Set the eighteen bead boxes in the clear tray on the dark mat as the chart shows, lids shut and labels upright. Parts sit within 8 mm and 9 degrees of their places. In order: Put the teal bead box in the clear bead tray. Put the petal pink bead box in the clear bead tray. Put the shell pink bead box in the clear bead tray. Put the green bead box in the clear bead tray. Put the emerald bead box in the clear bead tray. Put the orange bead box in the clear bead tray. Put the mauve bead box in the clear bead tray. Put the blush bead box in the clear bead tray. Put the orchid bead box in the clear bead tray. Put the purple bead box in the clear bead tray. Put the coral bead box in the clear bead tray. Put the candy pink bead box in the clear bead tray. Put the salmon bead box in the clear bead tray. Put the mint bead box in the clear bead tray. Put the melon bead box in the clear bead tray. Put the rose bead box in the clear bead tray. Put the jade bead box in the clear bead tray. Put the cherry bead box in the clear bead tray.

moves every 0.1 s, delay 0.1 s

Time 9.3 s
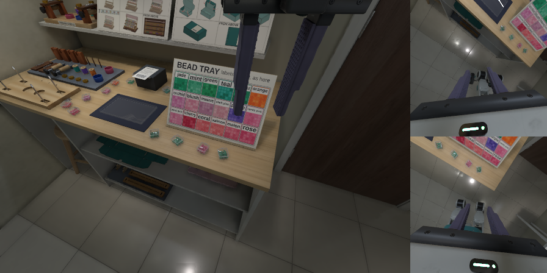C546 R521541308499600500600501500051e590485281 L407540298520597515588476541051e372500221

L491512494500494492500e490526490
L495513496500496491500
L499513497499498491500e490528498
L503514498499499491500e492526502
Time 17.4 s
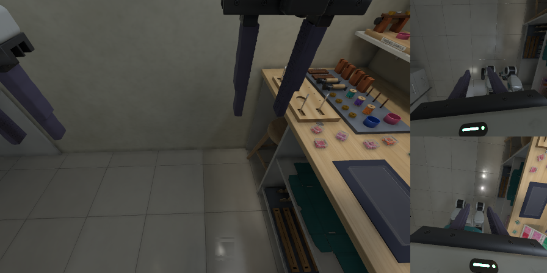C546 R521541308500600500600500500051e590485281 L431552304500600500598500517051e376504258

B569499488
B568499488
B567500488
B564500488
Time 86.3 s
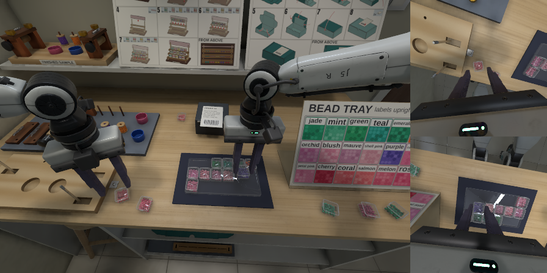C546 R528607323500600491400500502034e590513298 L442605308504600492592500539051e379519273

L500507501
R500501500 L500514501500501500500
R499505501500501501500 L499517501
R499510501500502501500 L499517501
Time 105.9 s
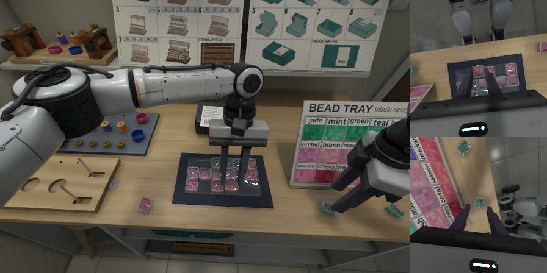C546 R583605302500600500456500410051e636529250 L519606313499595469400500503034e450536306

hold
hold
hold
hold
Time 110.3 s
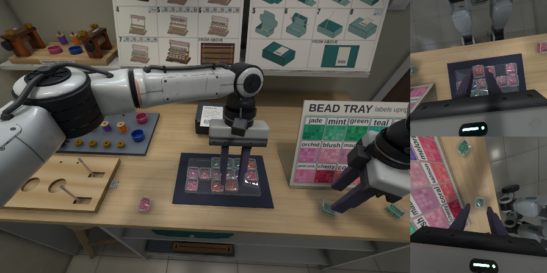C546 R583605302500600500456500410051e636529250 L519606313499595469400500503034e450536306

R502514496500497500500 L502509502
R502518496500497500500 L499509504
R501518497 L496506506
R500515499500499500500 L496505505
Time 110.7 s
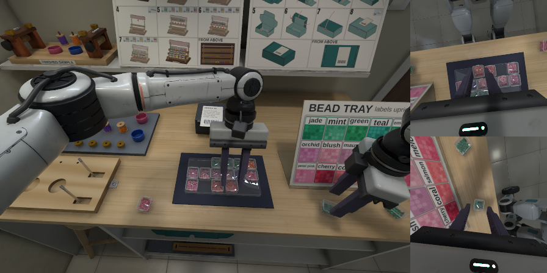C546 R583611301500600500460500409051e636531249 L518609314499595469400500503034e450538306

R500511500 L499505502
R500506500 L500504499
R500502500501500500479 L500502498501500500510
R500500500 L500501499500500500505
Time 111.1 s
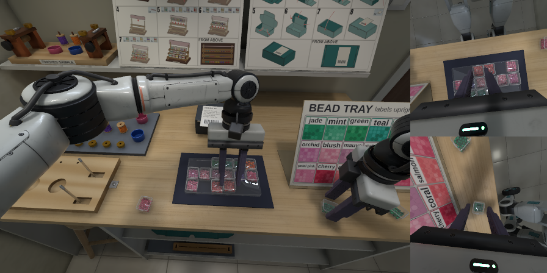C546 R583615301500600500460500408051e636531250 L518611315499595469400500503034e450539306

hold
hold
hold
hold
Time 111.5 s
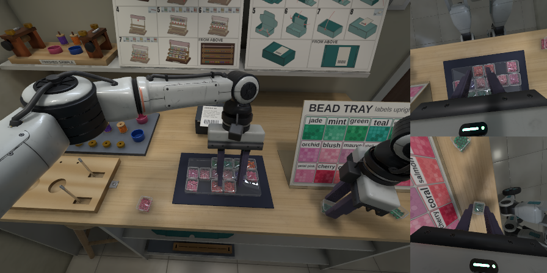C546 R584615301500600500460501408034e636531250 L518611315499595469400500503039e450539306

R500499500 L499499500501499500500
R500493500500498500494 L498493499501496500500
R498484501500496500500 L494486498502492500500
R494473502499490500500 L481479495503484500500e464483503
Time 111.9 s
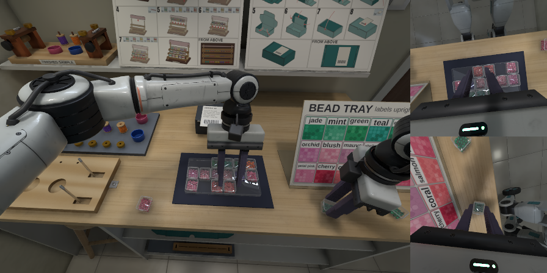C546 R583611301500600501463501407034e636531249 L517608314501596471400500497039e446537307

R487466505499483500500 L466476492504475501512
R474467511500475500500 L454477491505470501500
R463474516500470500500 L448481491506467502500e432479486
R454483520500467500500e475477548 L444483492505466503500e436479479
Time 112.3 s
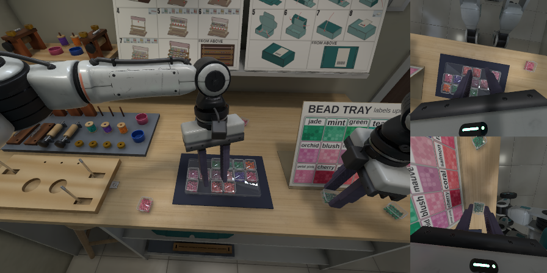C546 R575600304500600500492500400034e632525260 L501600311509598480408501461039e419529304

R448491522500466500500 L443483493504467504500e440482474
R445497522500467500500 L442482494504467505500e446484470
R444501523500469501500 L442482494503467506500e452486467
R444503524500470501500 L443481495502467506500e457488465
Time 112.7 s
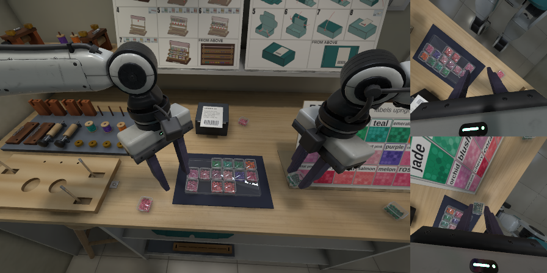C546 R552596313501600500541499409034e615517282 L477592308511599493439501421051e395521290

R444504524501470501500 L444481495502467506500e463490464
R445506524501470501500 L448482494501469507500
R445508525501470501500 L454484494500472507500
R445509525501470501500 L467488496500479505500
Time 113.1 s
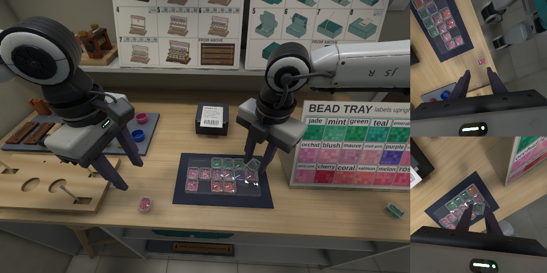C546 R524598325501600499581499442034e593518298 L451583305503600500487501401051e380518275

R446510525501469501500 L480494497500486503500
R452512523501470501500 L491498499
R461515520501472501500 L497500500499498502500
R475515514501479501500 L500500500
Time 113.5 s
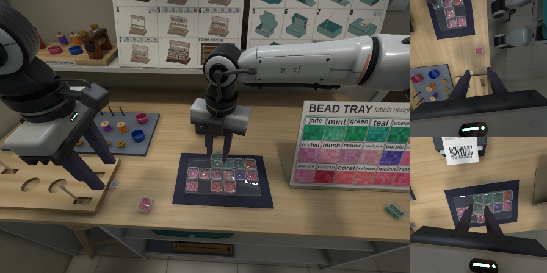C546 R505602333500600499598499479034e571524305 L446581304501600501500501400051e378518272

R489513508501487500500
R497507504501493500500
hold
hold
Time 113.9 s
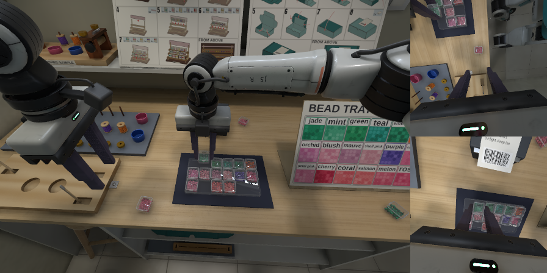C546 R499607336500600500600500497034e567527306 L446581304499600500500500400051e379518272

hold
hold
hold
hold
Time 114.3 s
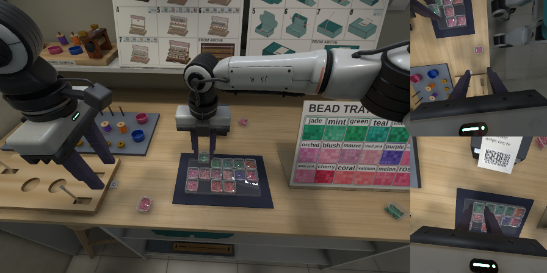C546 R499607336500600500600500497034e567527306 L446581304499600500500500400051e379518272

hold
hold
hold
hold
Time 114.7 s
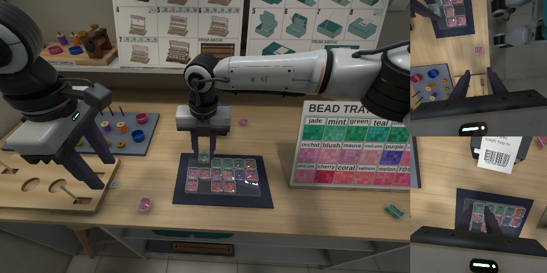C546 R499607336500600500600500497034e567527306 L446581304499600500500500400051e379518272

hold
hold
hold
hold
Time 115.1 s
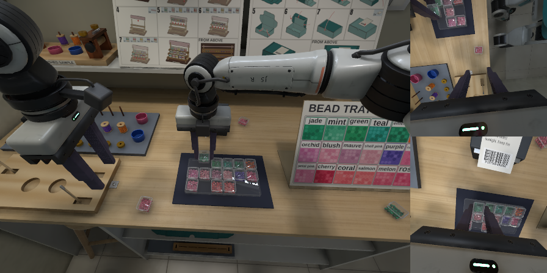C546 R499607336500600500600500497034e567527306 L446581304500600500500500400051e379518272

hold
hold
hold
hold
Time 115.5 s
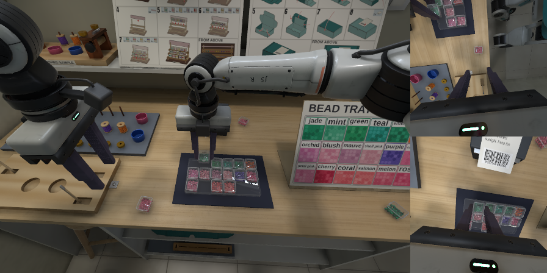C546 R500607336500600500600500497034e567527306 L446581304500600500500500400051e379518272

hold
hold
hold
hold
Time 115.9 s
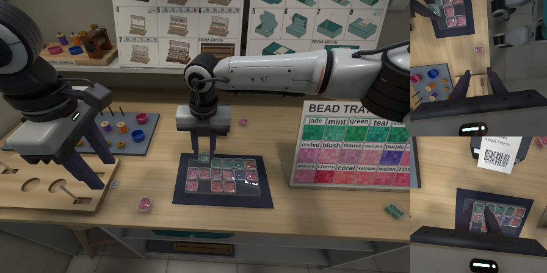C546 R500607336500600500600500497034e567527306 L446581304500600500500500400051e379518272

hold
hold
hold
hold
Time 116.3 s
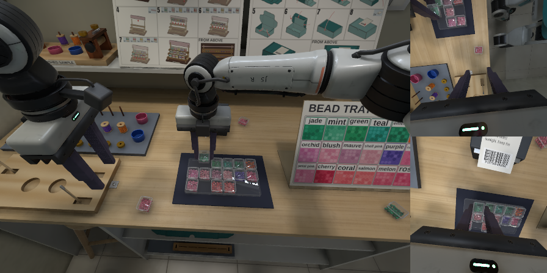C546 R499607336500600500600500497034e567527306 L446581304500600500500500400051e379518272

hold
hold
hold
hold
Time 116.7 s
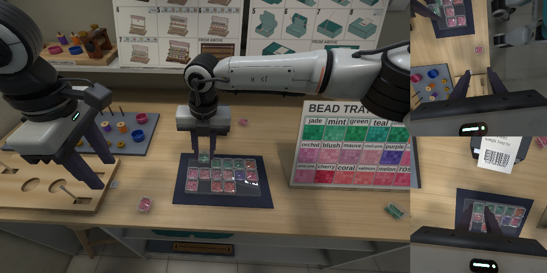C546 R499607336500600500600500497034e567527306 L446581304500600500500500400051e379518272

hold
hold
hold
hold
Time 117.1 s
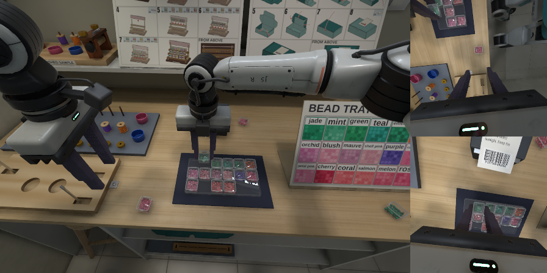C546 R499607336500600500600500497034e567527306 L446581304500600500500500400051e379518272

hold
hold
hold
hold
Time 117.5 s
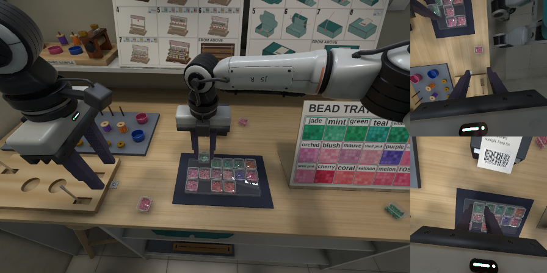C546 R499607336500600500600500497034e567527306 L446581304500600500500500400051e379518272

hold
hold
hold
hold
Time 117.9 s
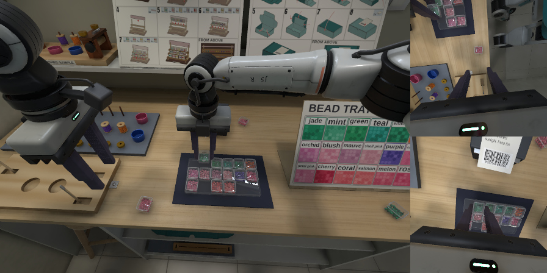C546 R499607336500600500600500497034e567527306 L446581304500600500500500400051e379518272

hold
R500506499
R500510499
R502509496
